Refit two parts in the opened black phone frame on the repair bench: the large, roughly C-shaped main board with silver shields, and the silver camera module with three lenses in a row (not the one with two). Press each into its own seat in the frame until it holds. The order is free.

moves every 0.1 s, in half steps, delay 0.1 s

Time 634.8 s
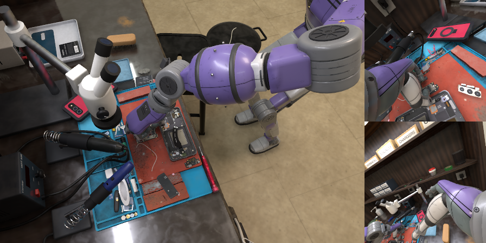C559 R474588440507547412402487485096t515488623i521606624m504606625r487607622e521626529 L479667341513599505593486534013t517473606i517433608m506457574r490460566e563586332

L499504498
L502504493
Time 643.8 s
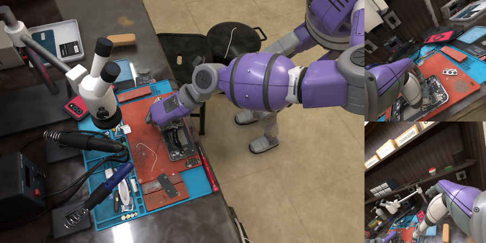C559 R474587440507547412402487485096t515488623i521606624m504606625r487607622e521625529 L490666347496600504596503527008t518470607i518438608m506455563r490457556e578588323

L500502500t500503500i500497500
Lt500502500
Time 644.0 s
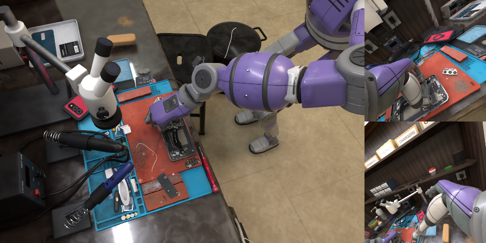C559 R474587440507547412402487485096t515488623i521606624m504606625r487607622e521625529 L490667347496600504596503527009t518471607i518438607m506455563r490457556e578588323

Li499497501
hold
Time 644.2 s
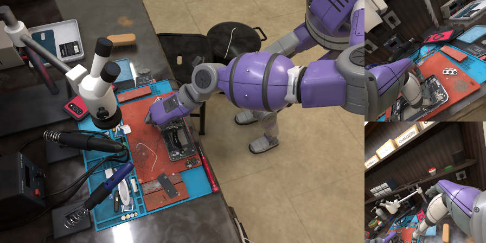C559 R474588440507547412402487485096t515488623i521606624m504606625r487607622e521625529 L490667347496600504596503527012t518473607i518437607m506455563r490457556e578588323

L501500502i499498501
L508494504497496499500i499497501
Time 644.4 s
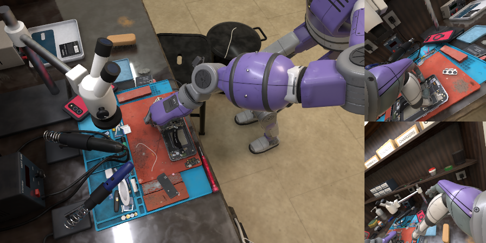C559 R474587440507547412402487485096t515488623i521606624m504606625r487607622e521625529 L490667347496600504596503527012t518473607i518436607m506455563r490457556e578588323

L514490508495494498500i499498501
L517494511495494498500m500501503r500501502
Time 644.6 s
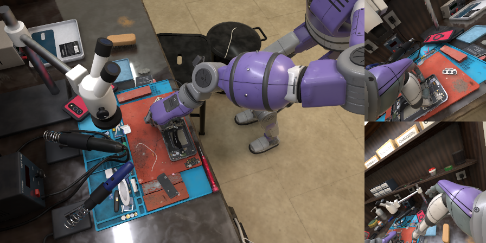C559 R474588440507547412402487485096t515488623i521606624m504606625r487607622e521625529 L491666347497600503596502528013t518473607i517434608m506455563r490457556e578587323

L517500511497494497500t499499500m500501506r500501505
L509502507i500501499m500500506r500501506
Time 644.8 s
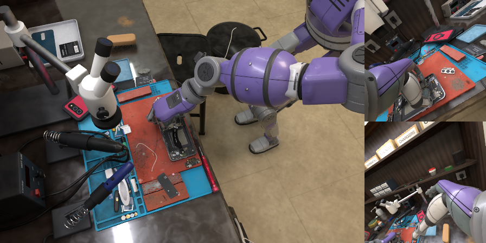C559 R474587440507547412402487485096t515488623i521606624m504606625r487607622e521625529 L493665348497600501595502530013t518473607i517434608m506455564r490458556e579587323

L503502503m500500506r500501506
Lt500500499m500500505r500501505
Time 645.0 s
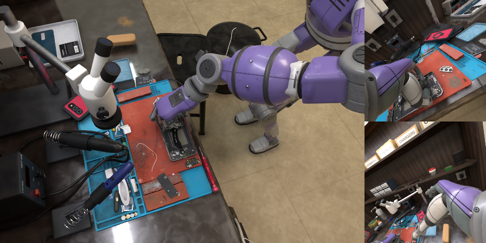C559 R474587440507547412402487485096t515488623i521606624m504606625r487607622e521625529 L494666349498600500595502532012t517472607i517434608m506456568r490458560e579587323

hold
Lm500500502r500500502
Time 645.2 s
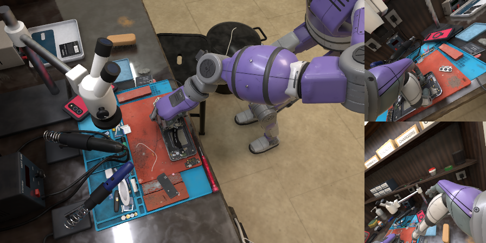C559 R474587440507547412402487485096t515488623i521606624m504606625r487607622e521625529 L494666349498600500595502532012t517472607i517434607m506456572r490459564e579587323

L500500500498500501500r500500501
Lm500500501
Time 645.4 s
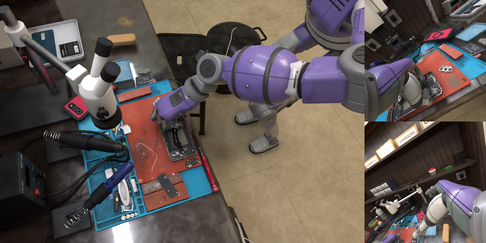C559 R474587440507547412402487485096t515488623i521606624m504606625r487607622e521625529 L494666349498600500595501532012t517472606i517434607m506456573r490459565e579587323

L500500500
hold
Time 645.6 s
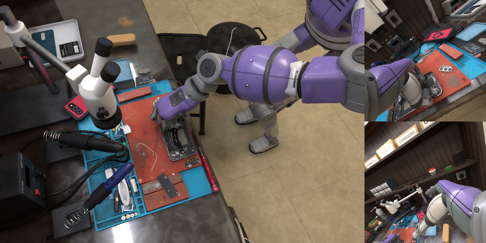C559 R474587440507547412402487485096t515488623i521606624m504606625r487607622e521625529 L494666349498600499595502532012t517472606i517434607m506456574r490459566e579587323

L500506500
L500512500
L500514500
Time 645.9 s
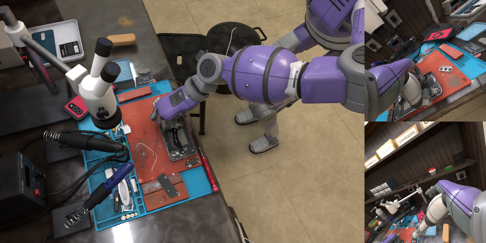C559 R474587440507547412402487485096t515488623i521606624m504606625r487607622e521625529 L494666349498600499595502532012t517472606i517434607m506456574r490459566e578587323

L500514500
L500518500i500500501
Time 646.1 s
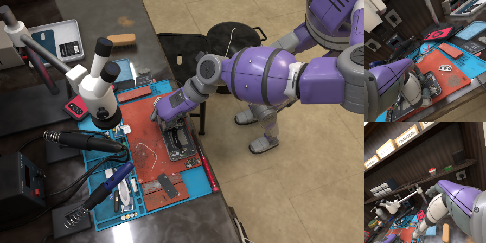C559 R475587440507547412402487485096t515488623i521606624m504606625r487607622e521625529 L494667349498600499595502532012t517472606i517434607m506456574r490459566e578587323

Lt500499501
L502518499i500501500
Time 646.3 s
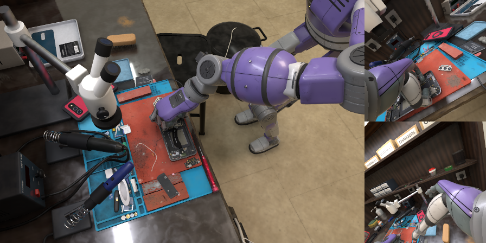C559 R475587440507547412402487485096t515488623i521606624m504606625r487607622e521625529 L494667349497600499595503531011t517472605i518435607m506456574r490459566e578588323

Lt501496500i501503499m500500498r500500498
L502520499t501495499i501504499m500500497r500500497
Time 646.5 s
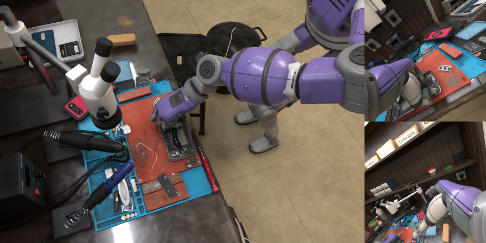C559 R475587440507547412402487485096t515488623i521606624m504606625r487607622e521625529 L494667349498600500595502531011t517471606i518435607m506456574r490459566e578588323

Lt501498500i500502500m500500497r500500497
Li500499501m500500497r500500497
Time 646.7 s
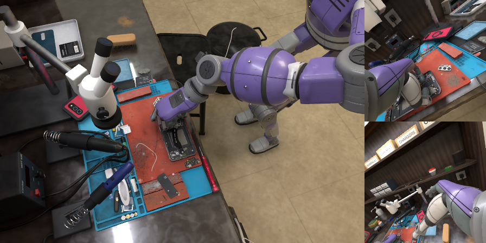C559 R475587440507547412402487485096t515488623i521606624m504606625r487607622e521625529 L494667349498600500595502531008t517470605i518437606m506456572r490459564e578588323

Lt501501501m500500497
Lm500500499
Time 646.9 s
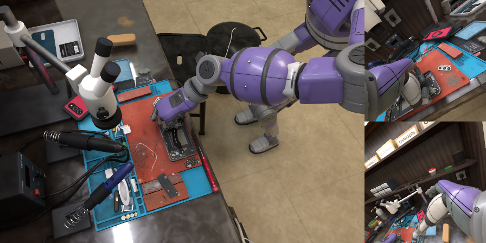C559 R475587440507547412402487485096t515488623i521606624m504606625r487607622e521625529 L494668349498600500595502531007t517469605i518438606m506456570r490459562e578588323

Li499498501m500500501r500500501
L497500499500500500500
L500492500t500502502m500500502r500500502
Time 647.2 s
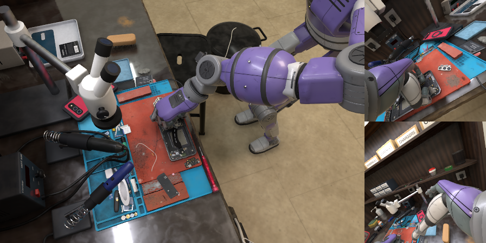C559 R475587440507547412402487485096t515488623i521606624m504606625r487607622e521625529 L494668349498600500595502531007t517469604i518438606m506456569r490459561e578588323

L499484503500504500500t500503501i499497501m500500502r500500503
L495476510500516500500t500503501i500497501m500501503r500500504
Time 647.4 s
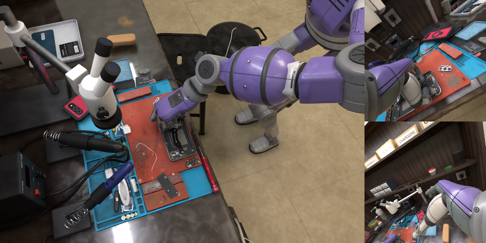C559 R474588440507547412402487485096t515488623i521606624m504606625r487607622e521625529 L494667349499600500595501531009t517470606i518436607m506456570r490459562e578587323

L489476517500528500500m500500502
L486486520500534500500i500499500m500500502
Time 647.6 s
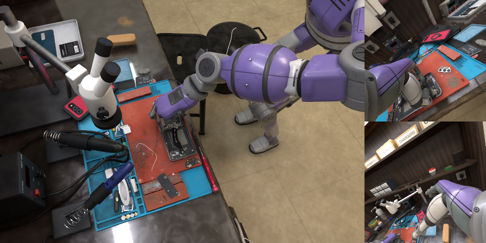C559 R474587440507547412402487485096t515488623i521606624m504606625r487607622e521625529 L494664350499600500597501526012t517472606i517434608m506457572r490460565e578585323

L487496522500536500500
L488500524499536498500
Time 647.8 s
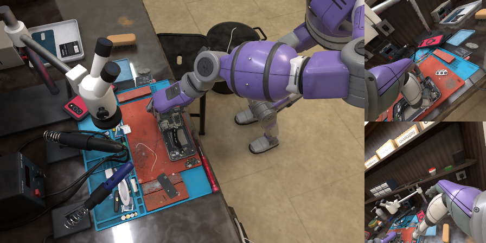C559 R474587440507547412402487485096t515488623i521606624m504606625r487607622e521625529 L492663353499600500599501514013t517473606i518433608m506457573r490459566e578584323

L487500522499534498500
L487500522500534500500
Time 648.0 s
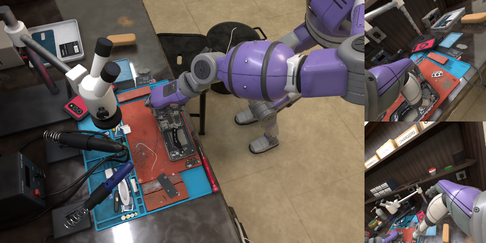C559 R474587440507547412402487485096t515488623i521606624m504606625r487607622e521625529 L491663355500600500600500499013t517473606i517433608m506457574r490459566e576583324

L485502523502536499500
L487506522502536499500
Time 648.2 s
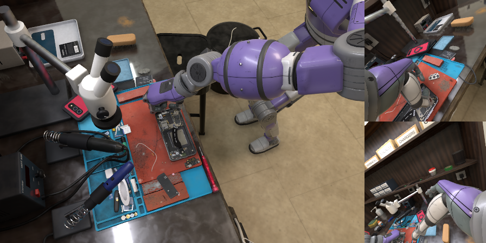C559 R474587440507547412402487485096t515488623i521606624m504606625r487607622e521625529 L489663358500600500599500486013t517473606i517433608m506457574r490459566e574582326

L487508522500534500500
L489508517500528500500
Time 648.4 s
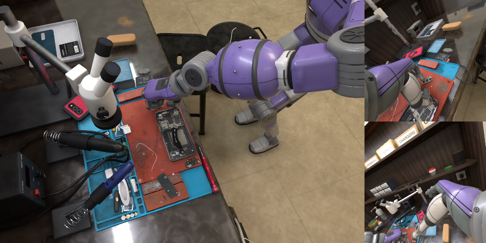C559 R474587440507547412402487485096t515488623i521606624m504606625r487607622e521625529 L488663360500600500596500473013t517473606i517433608m506457574r490459566e572582327

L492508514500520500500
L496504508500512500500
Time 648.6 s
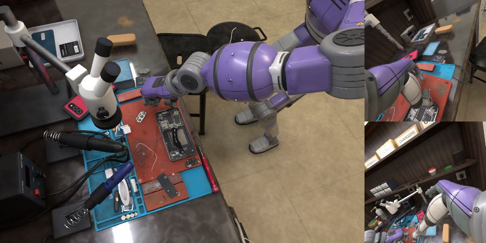C559 R474588440507547412402487485096t515488623i521606624m504606625r487607622e521625529 L486664362500600500593500462013t517473606i517433608m506457574r490459566e571584327

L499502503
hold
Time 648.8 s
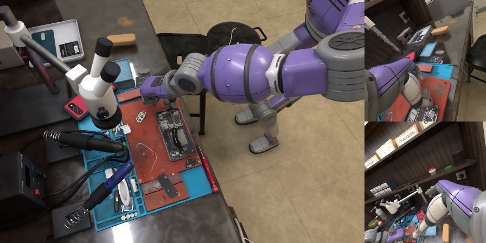C559 R474588440507547412402487485096t515488623i521606624m504606625r487607622e521625529 L486665363501600500591500458013t517473606i517433608m506457574r490459566e570586327

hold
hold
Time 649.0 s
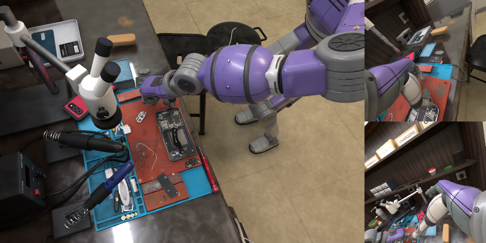C559 R474587440507547412402487485096t515488623i521606624m504606625r487607622e521625529 L486665363500600500591500458013t517473606i517433608m506457574r490459566e570586327

L489498487
L475496473500498500500
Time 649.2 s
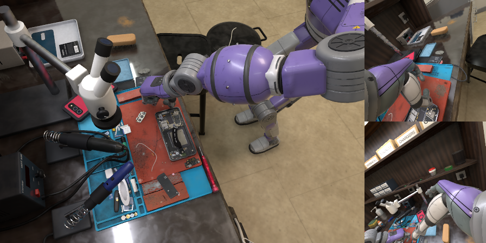C559 R474587440507547412402487485096t515488623i521606624m504606625r487607622e521625529 L485665363500600500591500457013t517473606i517433608m506457574r490459566e570586327

L462498461500496500500
L453498453498496501500
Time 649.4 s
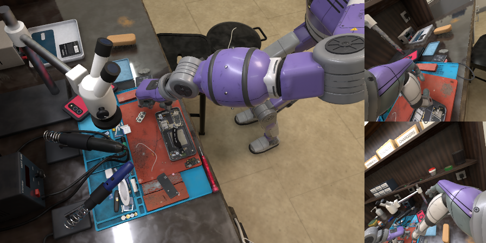C559 R474587440507547412402487485096t515488623i521606624m504606625r487607622e521625529 L482664359500600500591500459013t517473606i517433608m506457574r490459566e569587328

L461500459498496501500
L474502471
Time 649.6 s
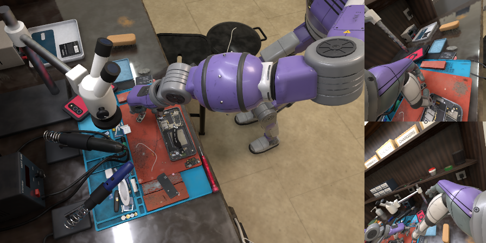C559 R474588440507547412402487486096t515488623i521606624m504606625r487607622e521625529 L477664354501600500592499460013t517473606i517433608m506457574r490459566e567590329

L486502486
L495500493
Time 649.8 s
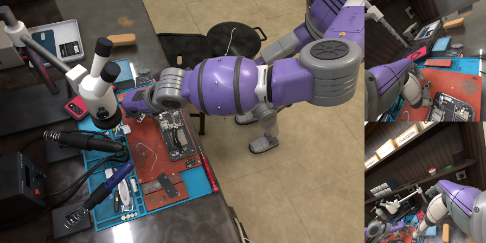C559 R474588440507547412402487486096t515488623i521606624m504606625r487607622e521625529 L475664351500600500592500461013t517473607i517433608m506457574r490459566e565592330

hold
hold
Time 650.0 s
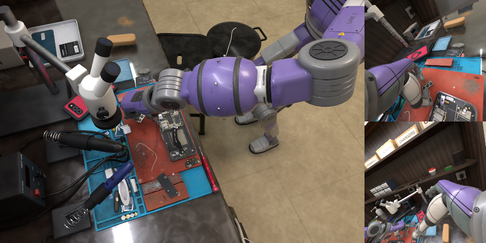C559 R474587440507547412402487485096t515488623i521606624m504606625r487607622e521625529 L474664351500600500592500460013t517473606i517433608m506457574r490459566e565592330

hold
L492508501499504498500
L488514502499510496500
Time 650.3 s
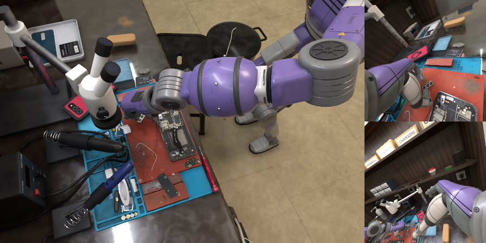C559 R474587440507547412402487485096t515488623i521606624m504606625r487607622e521625529 L474664351500600500592500461013t517473607i517433608m506457574r490459566e565592330

L490518502499508496500
L496514500
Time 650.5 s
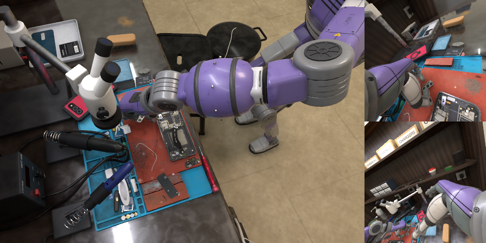C559 R474588440507547412402487485096t515488623i521606624m504606625r487607622e521625529 L473666351502600499590498457013t517473606i517433608m506457574r490459566e563594331

L500508500500502500500
hold
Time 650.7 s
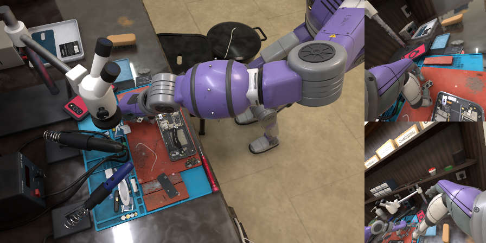C559 R474588440507547412402487485096t515488623i521606624m504606625r487607622e521625529 L472667351502600499590497456013t517473606i517433608m506457574r490459566e562596332

hold
Lt500497500i500503500
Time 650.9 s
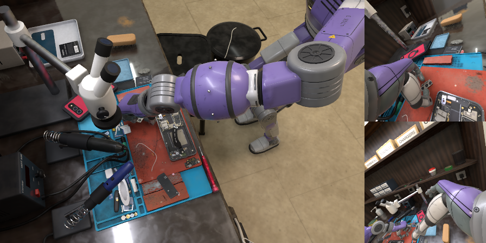C559 R474587440507547412402487485096t515488623i521606624m504606625r487607622e521625529 L473668351502600499590498456013t517473606i517433608m506457574r490459566e562596332

Lt500495500i500505500
hold
Lt500497500i500505500
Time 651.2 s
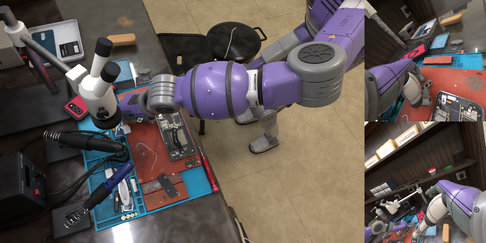C559 R474587440507547412402487485096t515488623i521606624m504606625r487607622e521625529 L473668351502600499590498456010t517471607i518435608m506457574r490459566e562596332

Li500505500
Lt500498500i501505500
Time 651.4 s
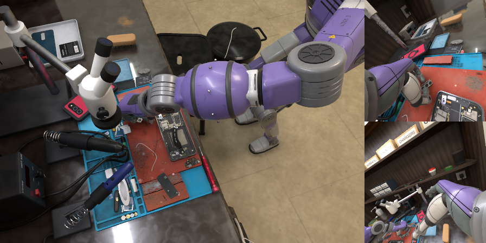C559 R474588440507547412402487485096t515488623i521606624m504606625r487607622e521625529 L473668351502600499590498456006t517468607i518438608m506457574r490459566e562596332

Lt500501499i500501499r500500499
Lt501498497i501503497m500500498r500500497
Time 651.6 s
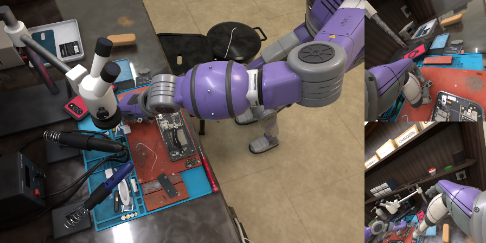C559 R474587440507547412402487485096t515488623i521606624m504606625r487607622e521625529 L472668351502600499590498456006t517469607i518439609m506457574r490459566e562596332

Lt501497497i501503497m500500497
Lt501495498i501505498m500500497r500500497
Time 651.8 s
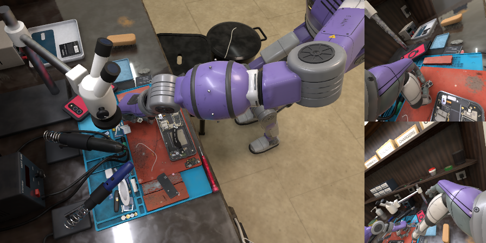C559 R474588440507547412402487485096t515488623i521606624m504606625r487607622e521625529 L473668351502600499590498456006t517469606i518440608m506457573r490459565e562596332

Lt500496499m500500497r500500497
Lm500500497
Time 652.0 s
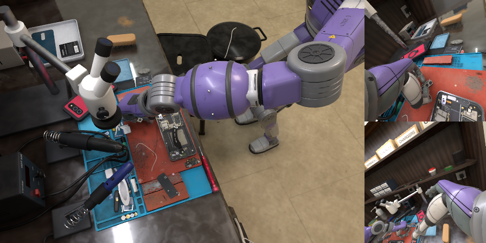C559 R474588440507547412402487485096t515488623i521606624m504606625r487607622e521625529 L473668351502600499590498456005t518468606i518439608m506457571r490459563e562596332

Lm500500497r500500497
hold
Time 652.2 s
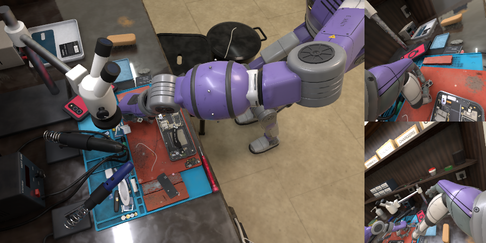C559 R474588440507547412402487485096t515488623i521606624m504606625r487607622e521625529 L473668351502600499590498456005t518468607i518439608m506457569r490459561e562596332

Lm500500497r500499497
L500498500
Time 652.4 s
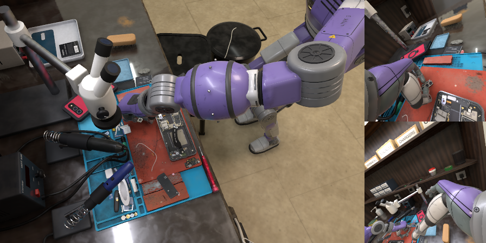C559 R474587440507547412402487485096t515488623i521606624m504606625r487607622e521625529 L473668351502600499590498456005t518468607i518439608m506457568r490459560e562596332

L500490500500498500500m500500497r500499498
L504480500500494500500
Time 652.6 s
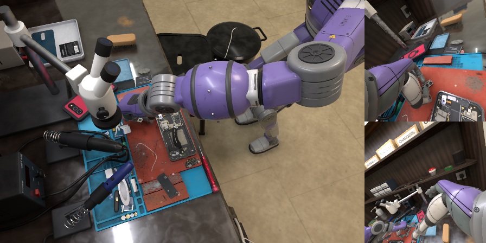C559 R474588440507547412402487485096t515488623i521606624m504606625r487607622e521625529 L473668351502600499590498456005t518468607i518439608m506457566r490458558e562596332

L515476499500486500500m500499498r500499498
L525476497500476500500
